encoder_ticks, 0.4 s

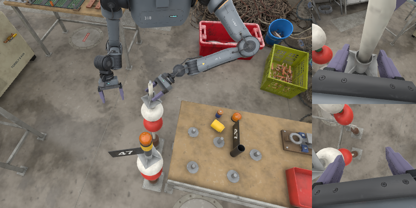R joints -8 10 -2 134 43 -104 140, 410 -300 987, 43 5 -90, 10 -100 0, 94. L joints 61 35 -111 117 11 -27 -121, 385 -90 960, 40 -80 -45, -90 -44 0, 65. Torso joints 489. Base. Camera 953 -97 1808, -51 3 -86, 9 100 -1
1961,2157,2024,3572,2542,867,3637,94,2746,2444,785,3381,2168,1743,674,65,489,0,0,2048

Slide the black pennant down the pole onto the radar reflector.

1960,2158,2022,3573,2542,868,3639,94,2746,2469,780,3404,2174,1745,663,68,489,0,0,2048
